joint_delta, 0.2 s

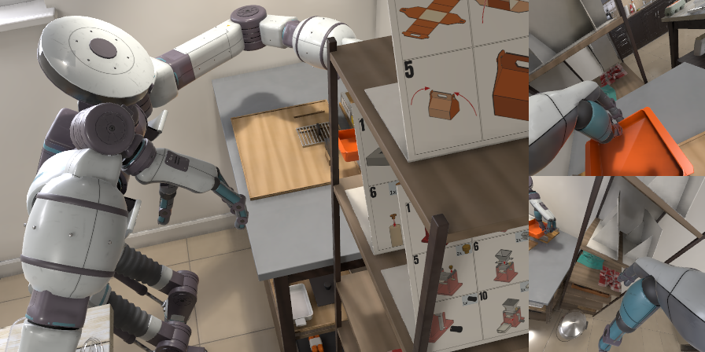R joints 130 82 -37 137 -73 110 -124, 383 -341 1304, 0 0 -100, 100 0 0, 119, tips 21 -14 152, 30 130 154, 6 130 155. L joints 120 53 -86 95 117 -64 -38, 741 177 1010, -6 -5 -100, -24 97 -4, 0, tips 21 -51 153, 34 -67 155, 6 -68 154. Torso joints 398. Base. Camera 613 -1042 2038, -11 73 -67, 99 5 -10

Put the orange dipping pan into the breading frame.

R500500500500500499500500t500500500 L498443504396517476455500t505465483i496518492m502517491 B500500500
